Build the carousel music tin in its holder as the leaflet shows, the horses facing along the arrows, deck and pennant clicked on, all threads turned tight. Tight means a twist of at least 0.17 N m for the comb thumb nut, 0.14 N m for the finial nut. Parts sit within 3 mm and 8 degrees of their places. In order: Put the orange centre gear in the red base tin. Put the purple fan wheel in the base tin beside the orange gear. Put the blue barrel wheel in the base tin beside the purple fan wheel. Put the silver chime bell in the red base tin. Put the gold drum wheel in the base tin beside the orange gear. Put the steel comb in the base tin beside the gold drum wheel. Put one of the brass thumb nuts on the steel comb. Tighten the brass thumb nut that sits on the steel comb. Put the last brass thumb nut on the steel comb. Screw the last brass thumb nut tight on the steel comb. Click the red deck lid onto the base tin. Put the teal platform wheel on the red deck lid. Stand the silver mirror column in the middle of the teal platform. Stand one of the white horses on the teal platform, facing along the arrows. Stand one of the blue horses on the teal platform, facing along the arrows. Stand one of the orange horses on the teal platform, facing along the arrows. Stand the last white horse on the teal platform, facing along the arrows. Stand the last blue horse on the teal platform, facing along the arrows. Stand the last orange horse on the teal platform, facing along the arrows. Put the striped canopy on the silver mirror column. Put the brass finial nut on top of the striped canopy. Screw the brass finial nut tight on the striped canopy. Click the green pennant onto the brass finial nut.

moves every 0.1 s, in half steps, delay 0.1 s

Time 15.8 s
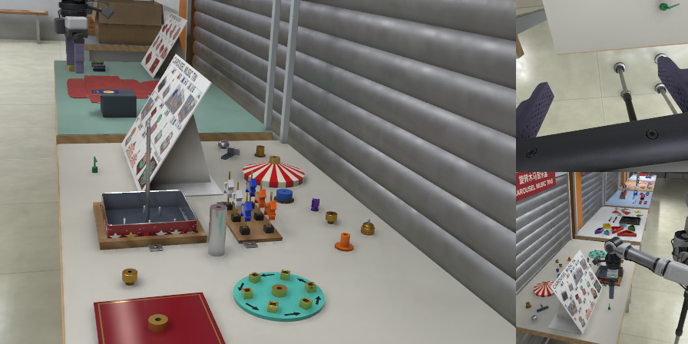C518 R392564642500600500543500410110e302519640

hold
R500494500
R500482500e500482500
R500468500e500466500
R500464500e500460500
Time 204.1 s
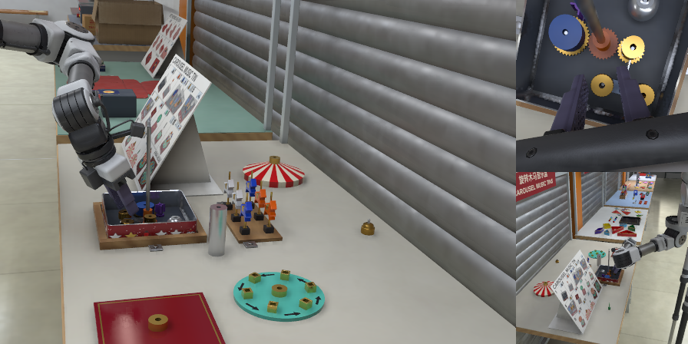C518 R448612530531589534575499434031e401544598

R494500505502384501500e586422441
R493500502500384500500e563434447
R494500500500386500500e542446464
R494500498500396500500e520476481
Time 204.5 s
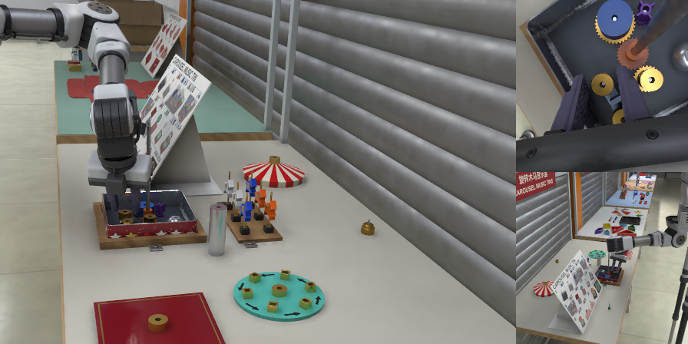C518 R447613531498589545600499506031e418531586

R494500498500412500500
R496506499500446500500
R500508500500478500469
hold
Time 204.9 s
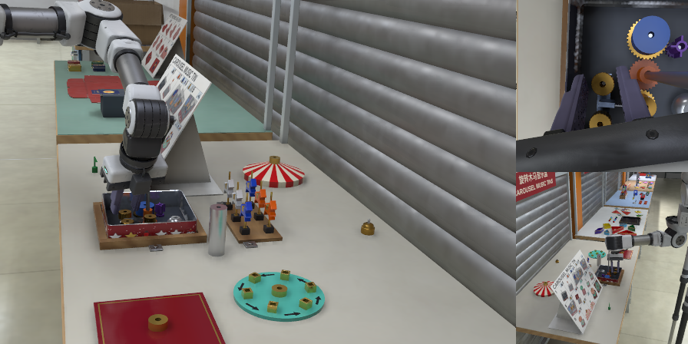C518 R446613531475589538584499555031e420530584

hold
hold
hold
hold
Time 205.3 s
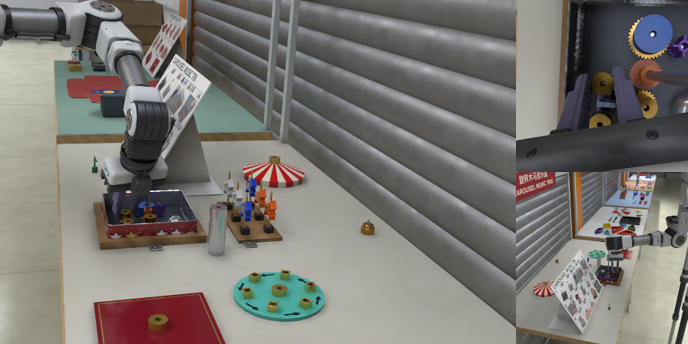C518 R446614530475589538584500555023e420531584

R499500502500504500500
R501500502500528500500
R503500503500558500500
R506500502501588498500
R506500502501604498500
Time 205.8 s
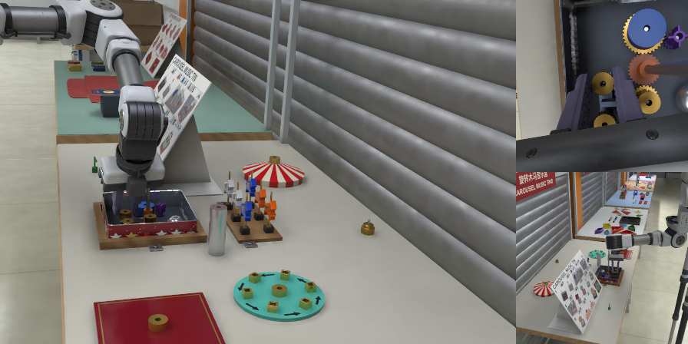C518 R446614530483589542592500538023e421528584

R508500502500612500500
R506500500500612500500
R506500500502612501500
R507500498502612501500
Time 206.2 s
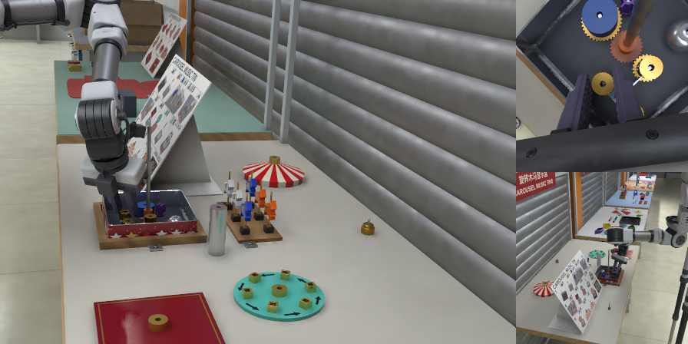C518 R447613530517589542594498465023e419519585

R507500498501614502500
R504502495499614502500e424462553
R502502494499614502500e400492571
R502502494500612500500e389504574
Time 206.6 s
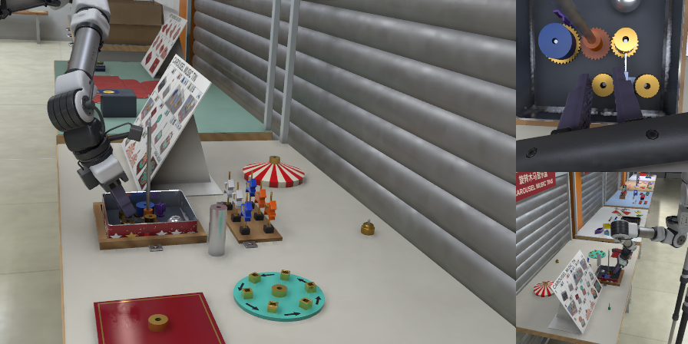C518 R449613530543588518541499409022e409507591

R500502494500612500500e405484549
R499502496500610500500e445446511
R497502497500600500500e479434488
R497502497500586500500e505436474
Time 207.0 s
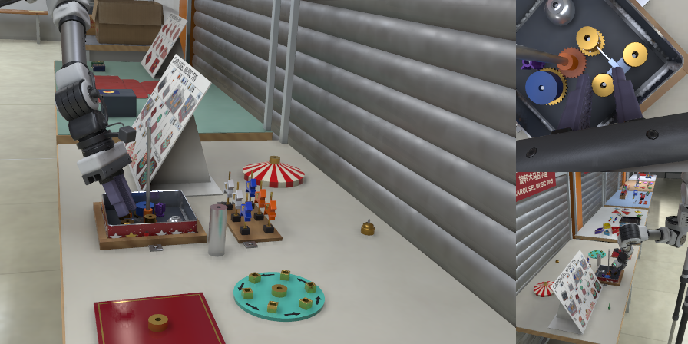C518 R449613529544589484464501407022e391503601

R499500498500556500500e513460477
hold
hold
hold
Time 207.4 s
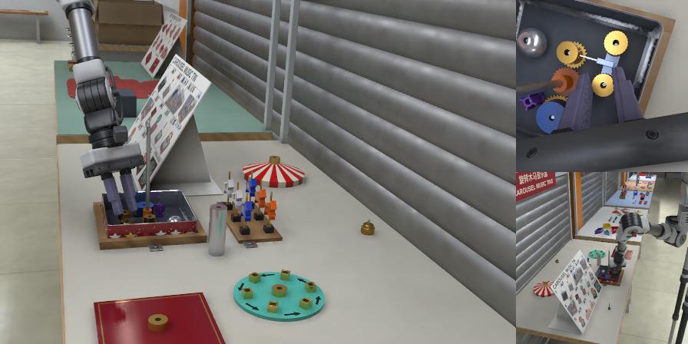C518 R448614528533589468429501430022e393494597

hold
hold
R504500501
hold
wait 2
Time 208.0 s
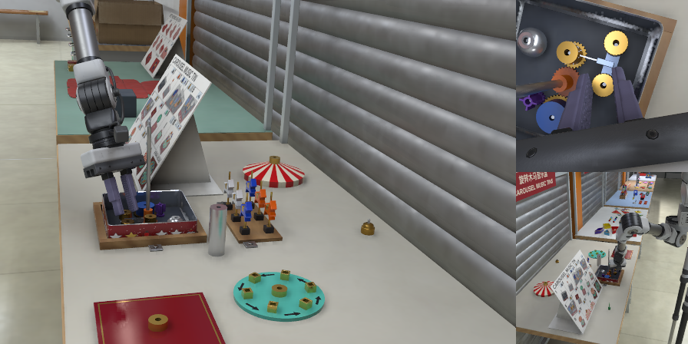C518 R448614528533589468429501429022e393494597

R502500501500500500510
R502500501500500500509
Re494510507
hold
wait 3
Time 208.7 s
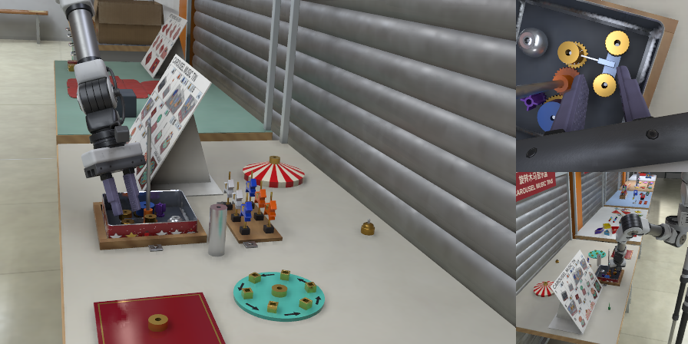C518 R449614528533589468429501429031e392495598

R500494500
R500492500500490500500e478520519
R500494500500462500500e456572545
R501498502500430500500
R505498506501404498500
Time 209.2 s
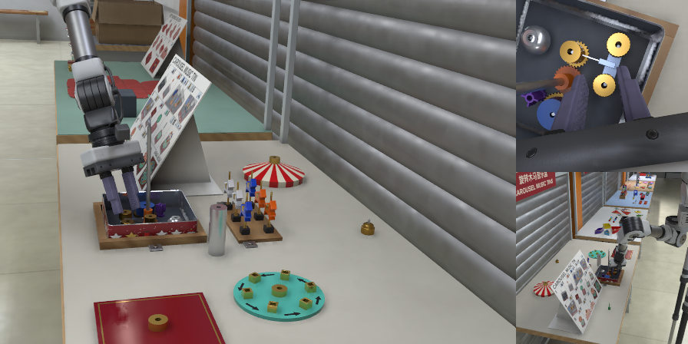C518 R449613528536589472437501422031e388500601

R505498506501390498500
R503500505501386498500
R501500504500386500500e575598470
R498500506500386500500
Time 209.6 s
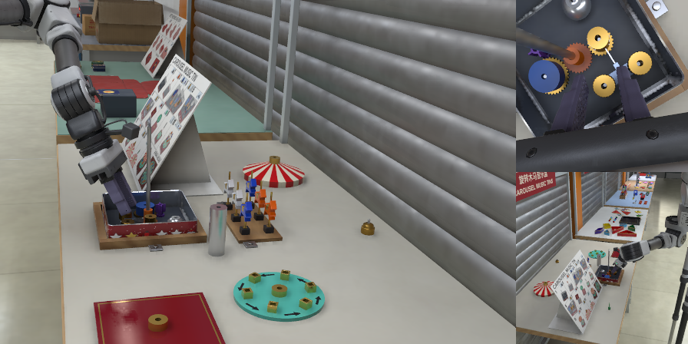C518 R449612530547589501503500400031e387528607

R498500506502384501500
R494502505502384501500e591552439
R493502504501386502500e596492436
R493502504502386501500e592442441
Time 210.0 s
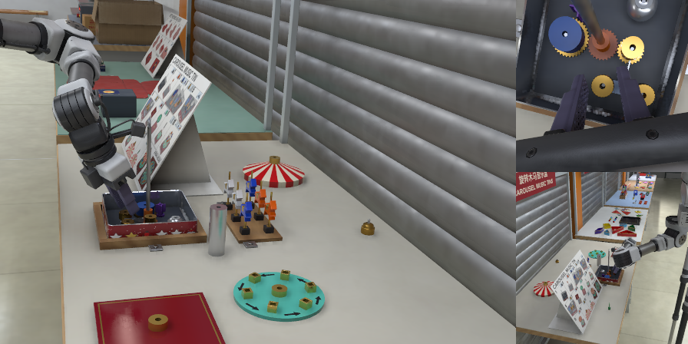C518 R448612531532589533574499433031e403543597

R493500502500384500500e579420442
R494500500500384500500e557428454
R496498499500390500500
R494500498500402500500e515482485
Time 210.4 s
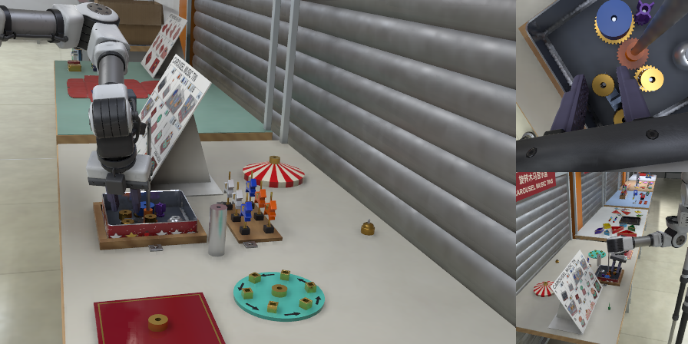C518 R447612531499589546600499505031e419530586

R494504498500426500500
R498506499500460500500
R499508498498486499469
R502504501
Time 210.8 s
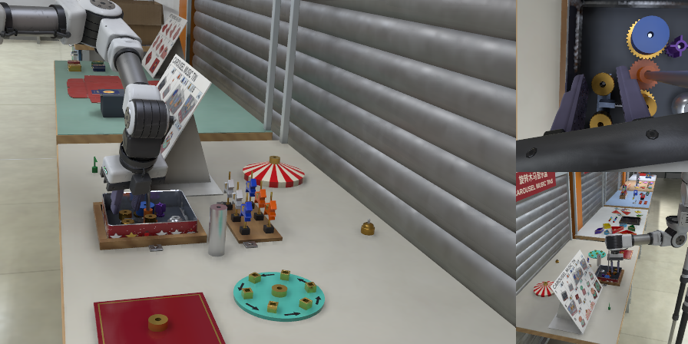C518 R446613530476589539584499554031e421529584

hold
hold
hold
hold
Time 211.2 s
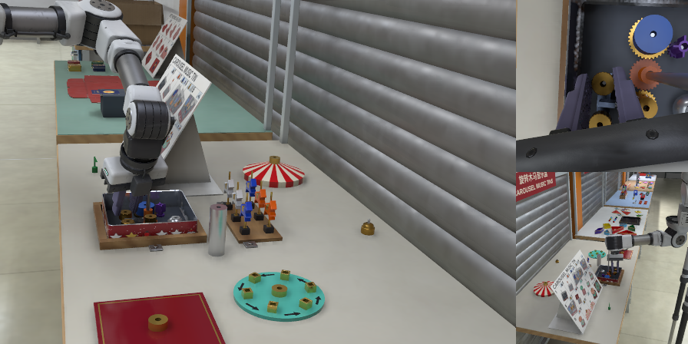C518 R446614530476589538584499555022e420530584

R501500502502512501500
R503500503502540501500
R505500504500572500500
R505502504500596500500
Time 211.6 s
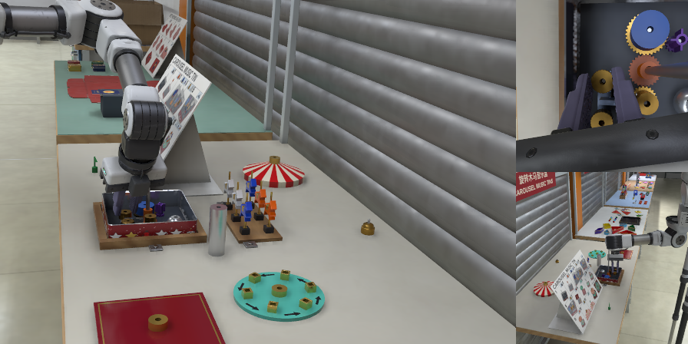C518 R446614530480589540589499546022e421529584

R507502504500610500500
R510500503502614499500
R510500503502614499500
R510500501501614498500
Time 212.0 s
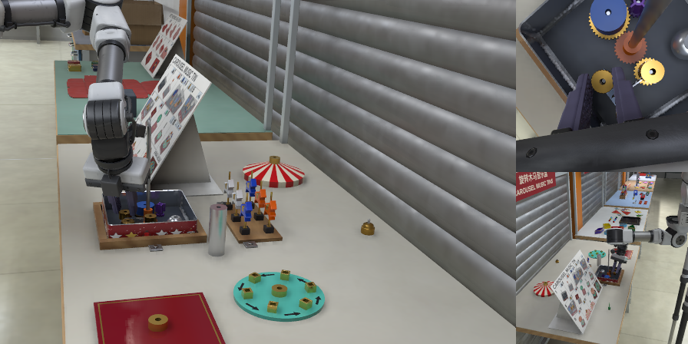C518 R447613530511589544597499477022e420520584

R512500501500616500500
R511502499500616500500e435450544
R511502497501616498500e413478562
R510502495501616496500e395504574
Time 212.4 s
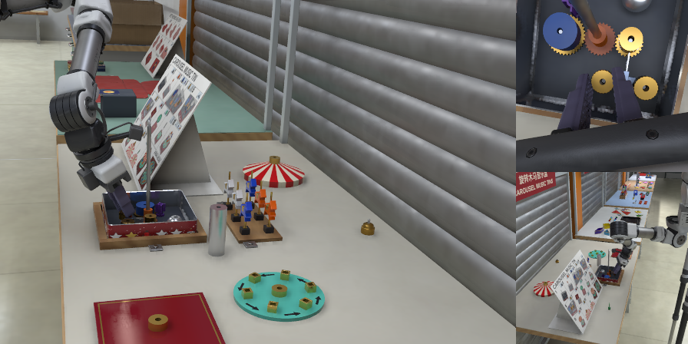C518 R448613530541589519544499410022e407508593

R510502495501616496500e394502565
R508502494501614498500e425466530
R506502495501608498500e455444506
R504502495501598498500e485444487
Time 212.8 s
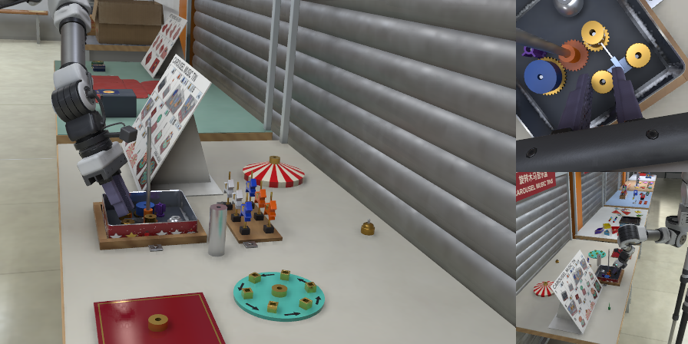C518 R448613529544589489476500403022e393505601

R504500495499578498500e507452477
R506500495499544496500
hold
hold
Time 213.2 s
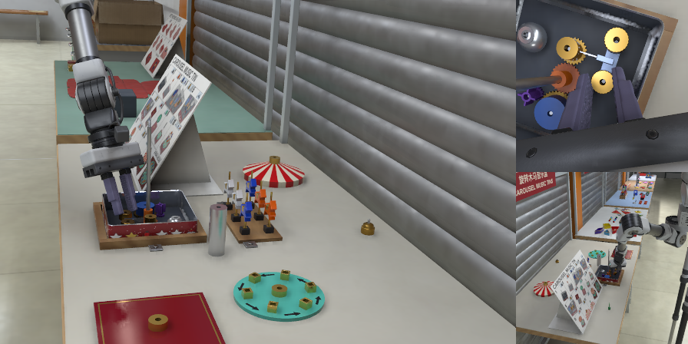C518 R448614529532589469430500428022e392494597

R507500498501502498510
R507500498501502498509
Re493516510
hold
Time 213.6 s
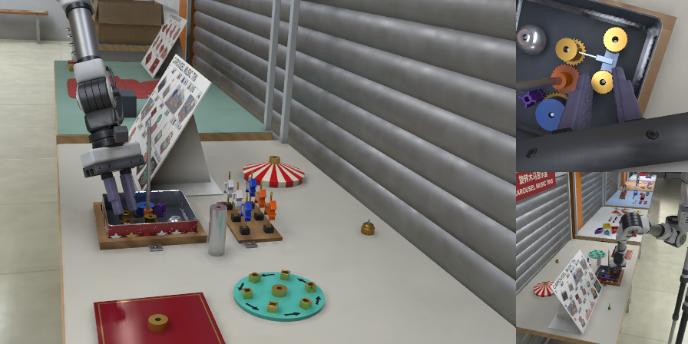C518 R448614529532589469429501429022e393494597

hold
hold
hold
R499496498
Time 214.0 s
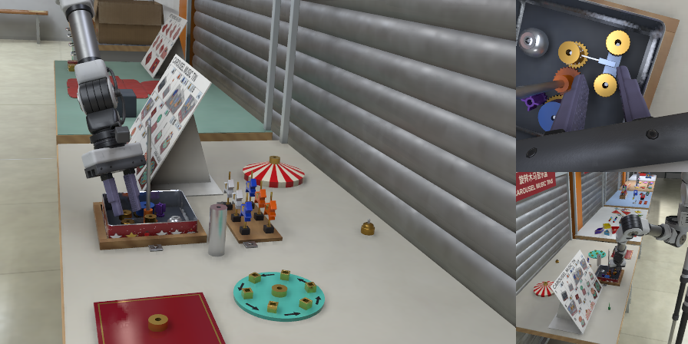C518 R449614529533589469429501429031e392496598

R499492498e490502505
R500492500500478500500e469542528
R501496502500448500500
R503500505500418500500
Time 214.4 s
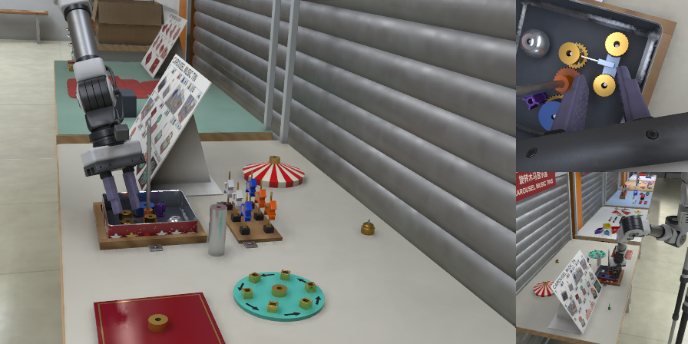C518 R449613528534589470432501426031e389498600

R505500506500398500500
R505498506501388498500
R503498505501386498500
R499500504501386498500e579598465
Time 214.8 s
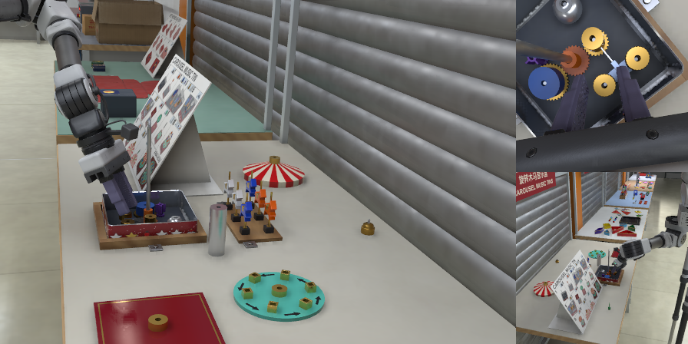C518 R449612530546589496491500400031e385525607

R498502506500384500500
R496502505500384500500e592562439
R494502505502386501500e599508437
R493502504502386501500e602452436
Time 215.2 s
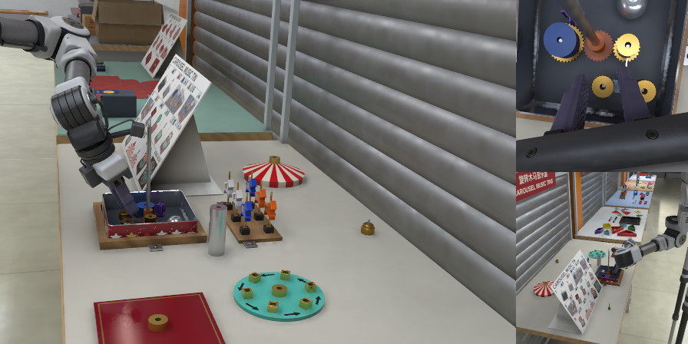C518 R449612530535589529565499424031e400543599

R493500504502384501500e591424437
R493500502500384500500
R494498500500386500500e545442461
R494500500498394499500e528452475
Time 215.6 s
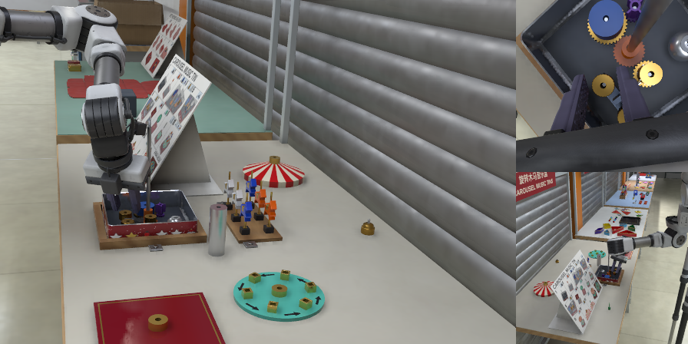C518 R447612531504589546600499493031e417534587

R498498499500408500500
R495506496499438502500
R498508499500472500469
R500508500
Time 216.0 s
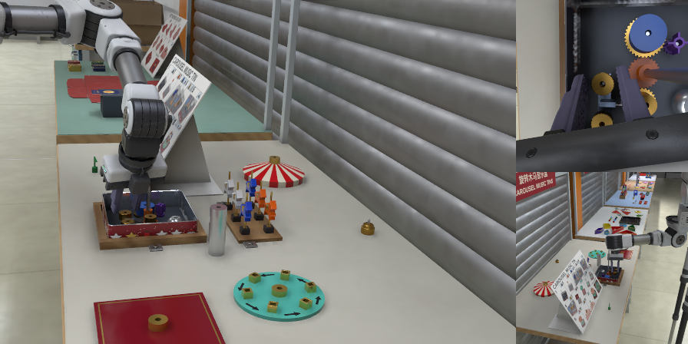C518 R446613531476589539585500553031e420530584

R500504500
hold
hold
hold
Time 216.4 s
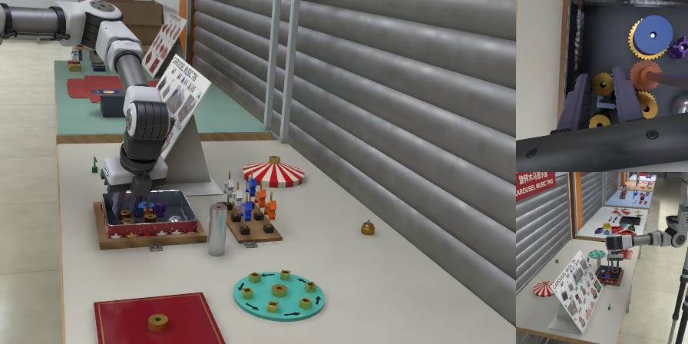C518 R446614530475589538584499555023e420530584

R502500501500502500500
R504500501500522500500
R504500501500554500500
R505500504500584500500
R508500502500602500500
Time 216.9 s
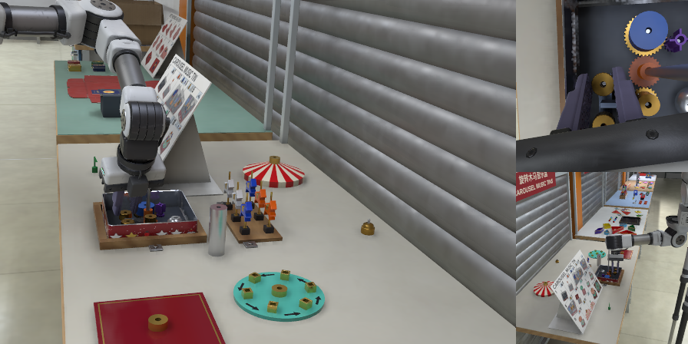C518 R446614530482589542591499541023e421529584

R508500502500612500500
R508500500500614500500
R508500500500614500500
R509500498500614500500
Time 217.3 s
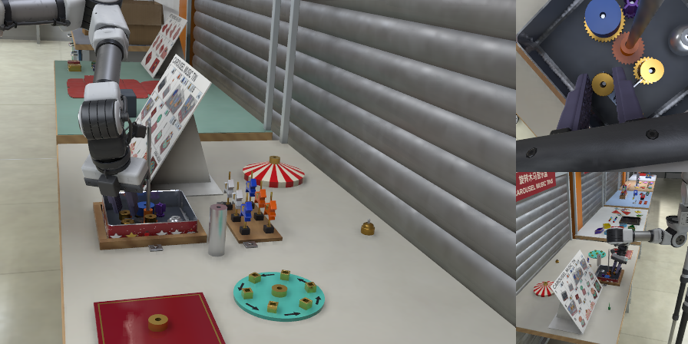C518 R447614530515589543595499469023e420519584

R507500498500614500500
R506500495500614500500e427462550
R504500495500614500500e403488568
R502500494500614500500e393498569
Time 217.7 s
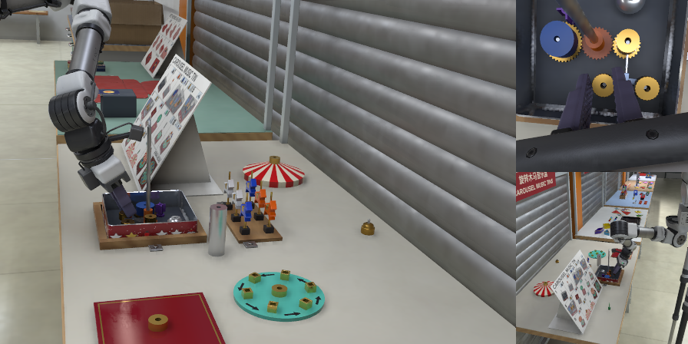C518 R449613530542589520545499411022e410508591

R502500494500614500500e405482549
R499500496501612498500e437450517
R499500496501602498500e471436494
R497502497500590500500e501434475
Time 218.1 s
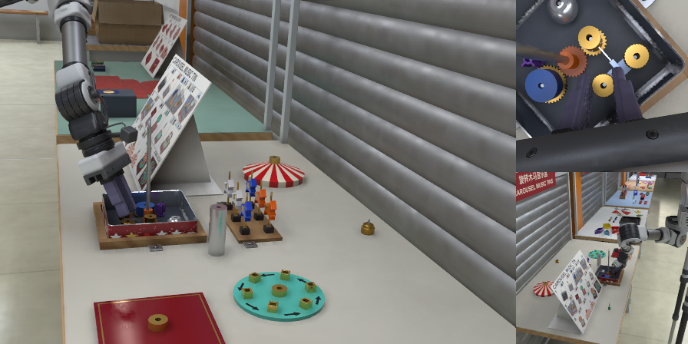C518 R449614529544589486468500405022e392504601

R499500498500564500500e512452474
R500500500501532498500
hold
R502500501
